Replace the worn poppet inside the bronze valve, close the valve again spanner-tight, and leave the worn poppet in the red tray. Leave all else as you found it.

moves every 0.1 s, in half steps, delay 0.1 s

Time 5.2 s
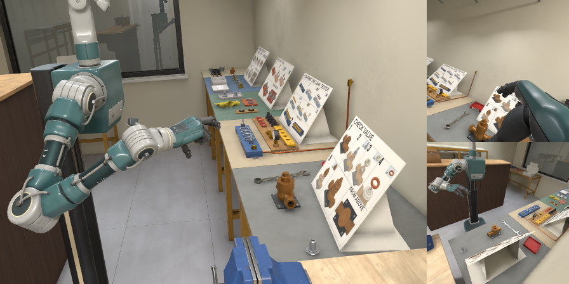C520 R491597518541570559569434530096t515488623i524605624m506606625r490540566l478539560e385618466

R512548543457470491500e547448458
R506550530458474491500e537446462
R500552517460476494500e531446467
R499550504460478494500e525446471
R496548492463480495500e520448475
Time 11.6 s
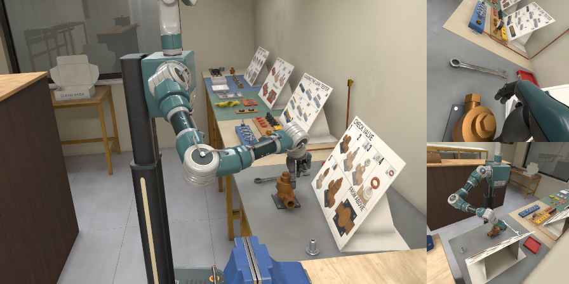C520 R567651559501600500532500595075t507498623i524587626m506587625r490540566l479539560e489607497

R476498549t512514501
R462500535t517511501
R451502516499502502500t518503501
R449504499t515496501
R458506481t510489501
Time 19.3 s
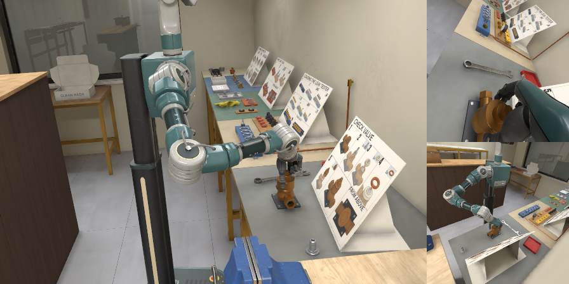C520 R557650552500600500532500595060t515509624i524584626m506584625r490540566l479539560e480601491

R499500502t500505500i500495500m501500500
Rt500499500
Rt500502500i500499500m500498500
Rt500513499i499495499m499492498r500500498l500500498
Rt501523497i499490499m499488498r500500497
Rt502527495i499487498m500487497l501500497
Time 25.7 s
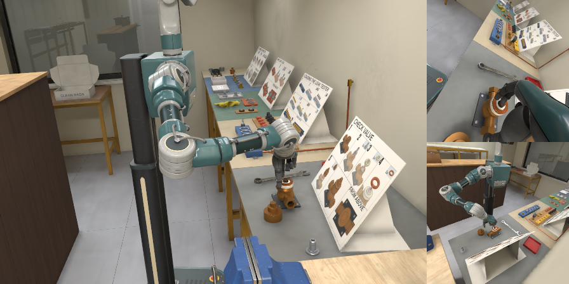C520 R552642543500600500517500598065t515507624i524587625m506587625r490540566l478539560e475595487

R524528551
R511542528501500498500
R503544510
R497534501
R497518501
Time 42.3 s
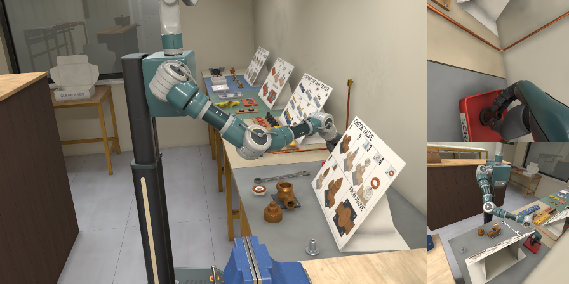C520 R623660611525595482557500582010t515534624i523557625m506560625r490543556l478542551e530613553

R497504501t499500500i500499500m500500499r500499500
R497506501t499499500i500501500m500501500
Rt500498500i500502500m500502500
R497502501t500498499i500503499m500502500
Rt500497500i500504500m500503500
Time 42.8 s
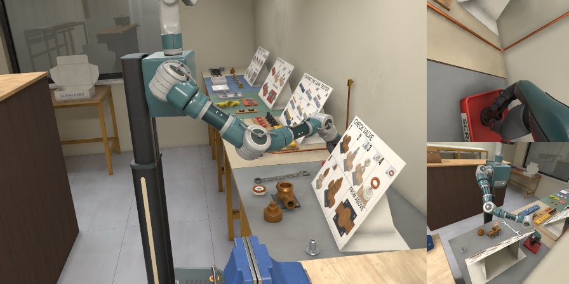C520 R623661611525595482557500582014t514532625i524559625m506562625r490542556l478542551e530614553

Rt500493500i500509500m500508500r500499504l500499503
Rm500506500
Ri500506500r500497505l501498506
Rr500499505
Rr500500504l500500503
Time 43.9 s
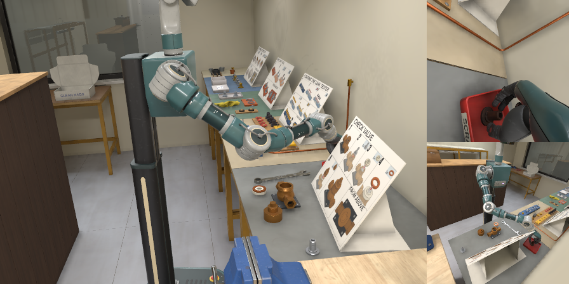C520 R623660611525595482557500582030t515524624i524569625m506569625r490540566l478539559e530614552

R499456502
R497454501
R497466501
R499482504
R499492504
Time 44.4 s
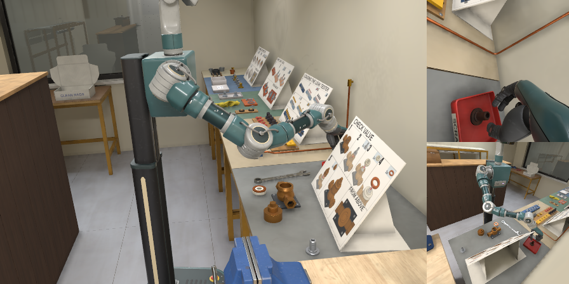C520 R623651611525595482557500582030t515524624i524569625m506569625r490540566l478539559e532611551

hold
hold
hold
B496497500
B485490500
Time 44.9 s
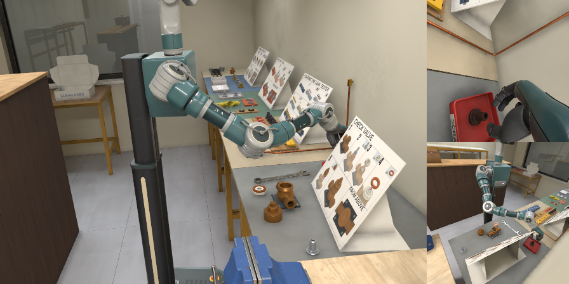C520 R623650611525595482557500582030t515524624i524569625m506569625r490540566l478539559e532611551

B472481501
B463475501
B463474500
B471480500
B485490500
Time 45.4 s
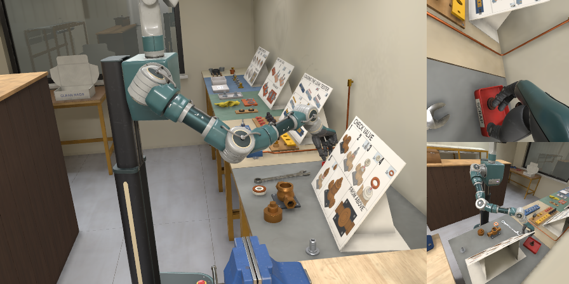C520 R604650602526595482557500582030t515524624i524569625m506569625r490540566l478539559e517611542

hold
hold
hold
hold
hold
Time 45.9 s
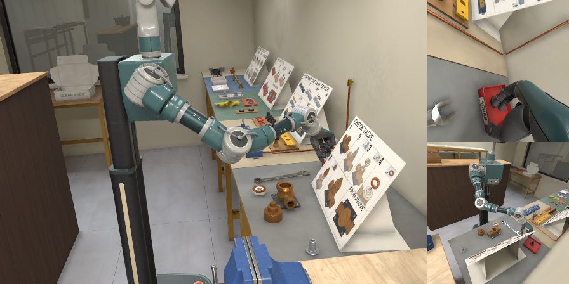C520 R604651602525595482557500582030t515524624i524569625m506569625r490540566l478539559e513611541

hold
hold
hold
hold
R489480500
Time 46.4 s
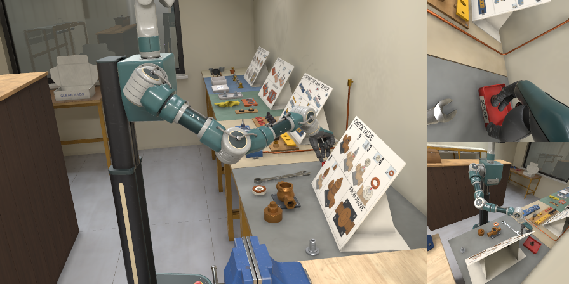C520 R604650601525595482557500582030t515524624i524569625m506569625r490540566l478539559e513611541

R477464500500502500500
R448470496500506500500
R422486493500508500500
R406496483500508500500
R405500468499508502500
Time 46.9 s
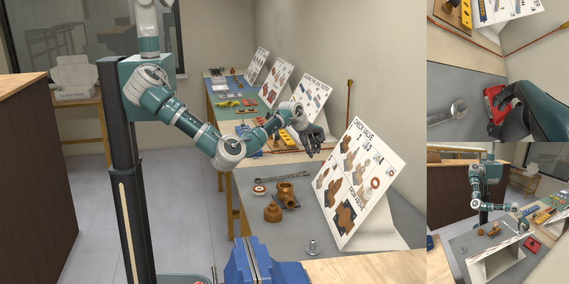C520 R591645599525595482560499580030t515524624i524569625m506569625r490540566l478539559e508614534

R419502443497508501500
R440502421497506501500
R463502403499504502500
R478500396499504502500
R485500395
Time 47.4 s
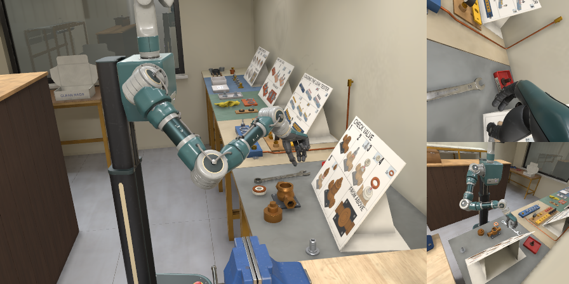C520 R574645579524595480565500576030t515524624i524569625m506569625r490540566l478539559e494619515

R487498395500502500500
R487500395500502500500
R487498395500502500500
R487498395500504500500
R487498395
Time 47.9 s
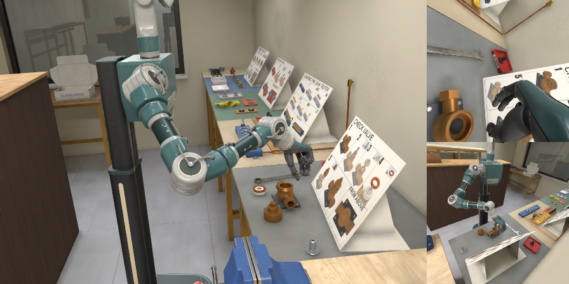C520 R571645550523595480566499575030t515524624i524569625m506569625r490540566l478539559e480613497

R487500395
R489500396498502499500
R487500395
R487498395500504500500
R486498397
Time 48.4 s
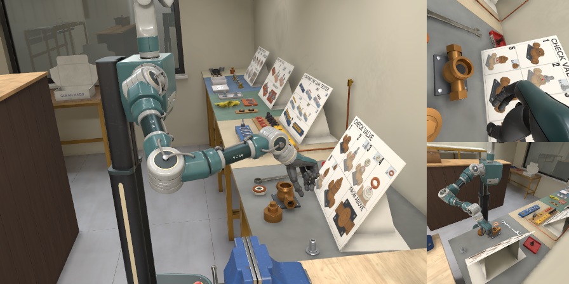C520 R568645521523595479568500573030t515524624i524569625m506569625r490540566l478539559e467603484

R486498397
R487498395497502501500
R489498396497504501500
R489498402
R488500410500502500500
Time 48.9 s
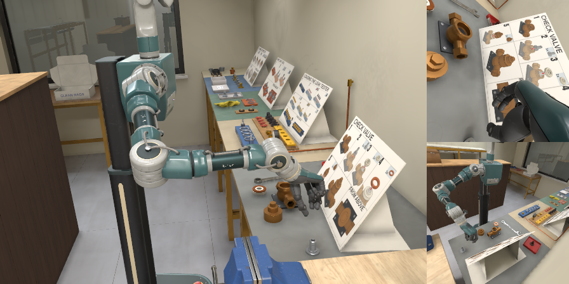C520 R565645492522595478570500572030t515524624i524569625m506569625r490540566l478539559e458595478

R489510430
R492520450
R496524475
R496520494
R497512503
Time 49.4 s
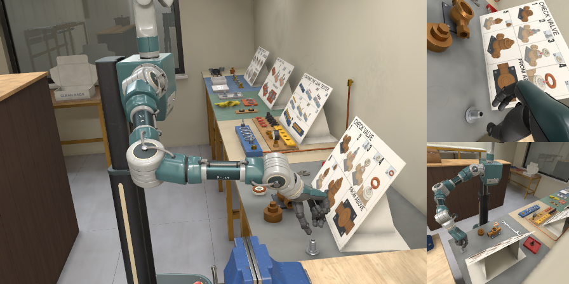C520 R563649478522595479570500571030t515524624i524569625m506569625r490540566l478539559e457595477

hold
hold
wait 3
R499496504
hold
hold
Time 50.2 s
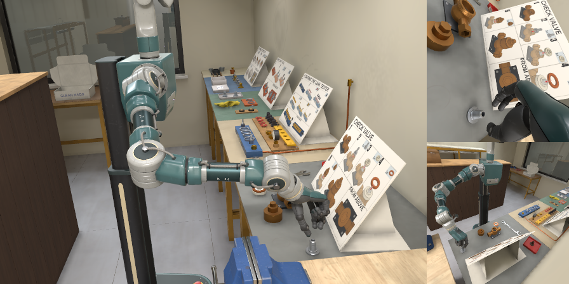C520 R563650478522595478570500571030t515524624i524569625m506569625r490540566l478539559e457595478

hold
R498516506
R499532508
R498544510
R498544506
R497534503
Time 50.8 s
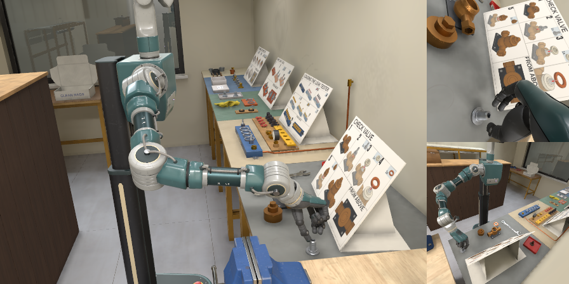C520 R563656479522595479570500571030t515524624i524569625m506569625r490540566l478539559e457598479

R497516503
R497504503
hold
R499498502
hold
Rt500503500i500498500m500497500
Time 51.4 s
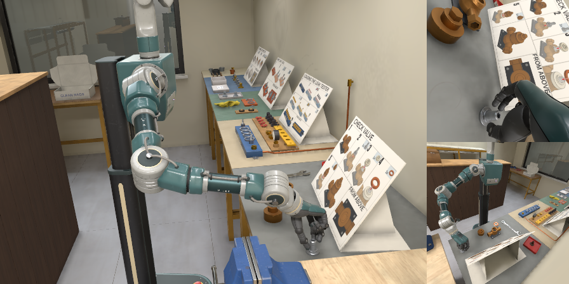C520 R563661479522595478570500571030t515524624i524569625m506569625r490540566l478539559e458600480

Rt500505500i500495500m500495500
Rt500505500
Rt500505500i500495500m500495500
Rt500504500i500495500m500495500
Rt500504500i500495500m500495500
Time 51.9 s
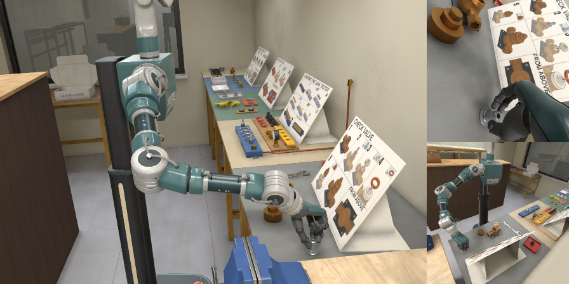C520 R563661479522595478570500571018t515530624i524563625m506563625r490540566l478539559e458600480

Rt500504500i500495500m500495500
Rt499500500i500495500m500499500
Ri500495500
Rt500504499i500499500m500497499
Rt501510498i499499499m500495498r500500499l501500499
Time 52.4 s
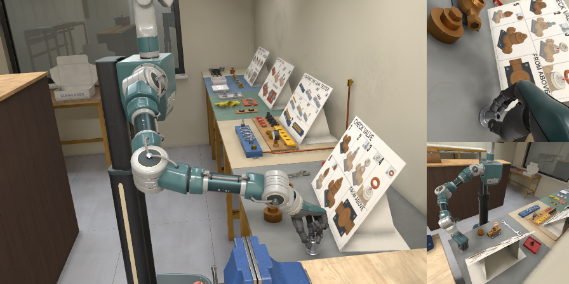C520 R563661479522595478570500571013t515530625i524557626m506560626r490540566l478539559e458600480

Rt502512497i499499499m500495498r500500497l501500497
Ri499497498
Ri499496499m500494498r500500497
Rr500500497l500500498
Rt500509498l500500498
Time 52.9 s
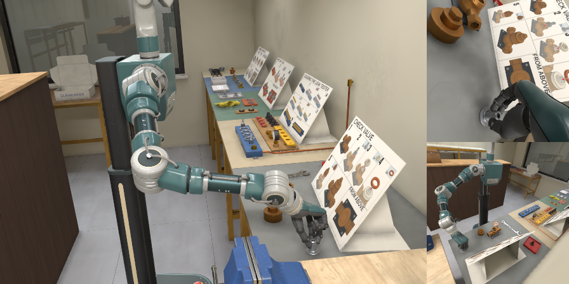C520 R563661479522595478570500571011t516533625i524558625m506560626r490540563l479539557e458600480

Rr500500497l500501498
R499496504r500501497l501501498
R499486504
R497472501r500501497l500501498e499482491
R498452506
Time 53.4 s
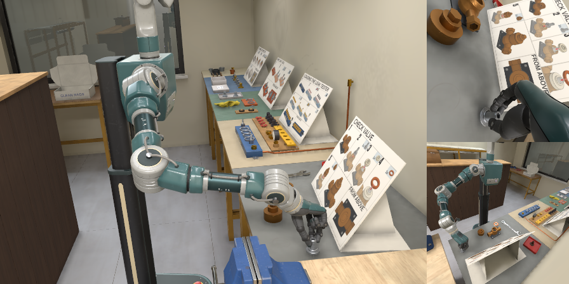C520 R563660479522595478570500571011t515533625i523558626m506560626r490541559l479541553e458600480

R497440514500498500500
R494438540500490500500t500510497r500501499l500501499
R492442567500482500500
R491462590500476500500
R489482600500472500500r499501499
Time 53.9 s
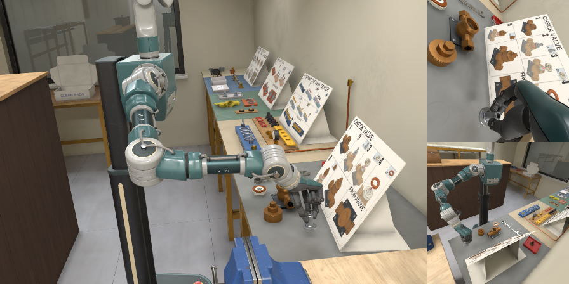C520 R562645490524595480563500577011t515533625i523558626m506560626r490542557l478542552e456593477

R490492605500472500500
R490494605500472500500
R490494605502470501500
R490494605502470501500
R490496605500472500500
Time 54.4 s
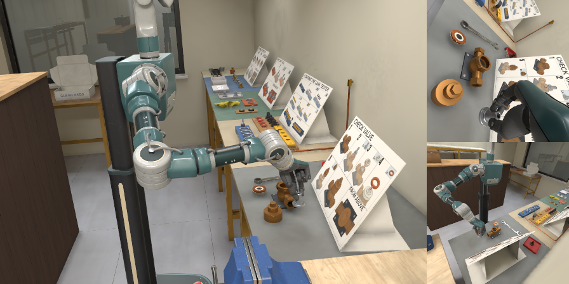C520 R560643518528595488540500592011t515533625i523558626m506560626r490542556l478542551e460597479

R490494605500472500500
R489494600502472501500
R492494593500476500500
R493496578500480500500
R493496561502482501500
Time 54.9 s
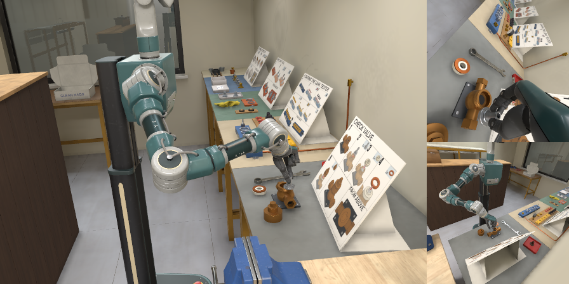C520 R558642544530595494517501599011t515533625i523558626m506560626r490542556l478542551e469604485

R493498542502488501500
R496498528500494500500
R497498514501496498500
R498498506
R497500501500500500500
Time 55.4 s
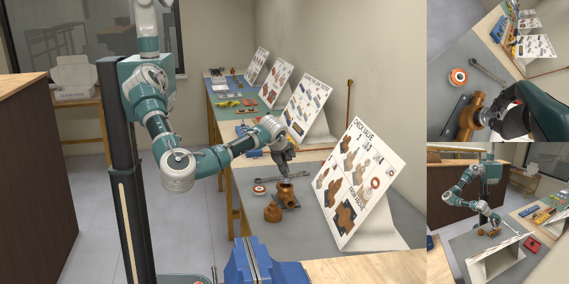C520 R557642552531595498508500600011t515533625i523558626m506560626r490542556l478542551e474606489

hold
hold
R499504502499500502500
R500512500499500504500
R500518500499500504500
R499520502
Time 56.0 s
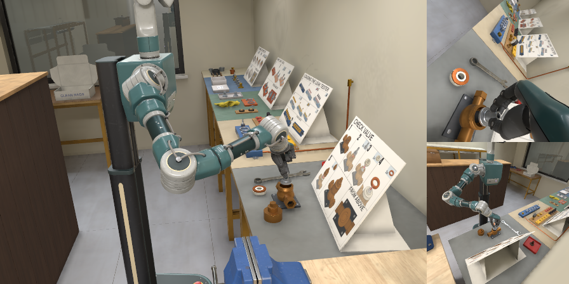C520 R557643552529596497508500600011t515533625i523558626m506560626r490542556l478542551e474607489

R499522504
R497520503
R500520500t501510497i499495498m499493497
R502514501t501511497i499494498
R499506502
